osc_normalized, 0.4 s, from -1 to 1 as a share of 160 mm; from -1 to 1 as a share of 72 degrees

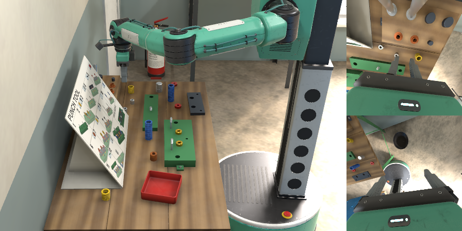R 478 -242 336, 0 0 -100, 0 -100 0, 110. L 656 172 108, -1 0 -100, 11 -99 0, 30. Base. Camera 346 1793 962, 6 -84 -53, -100 -8 2

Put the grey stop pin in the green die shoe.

[0.000, -0.005, -0.001, 0.000, 0.000, 0.000, -1.00, 0.328, -0.351, -0.054, 0.000, 0.000, 0.000, 0.46, 0.000, 0.000, 0.000]
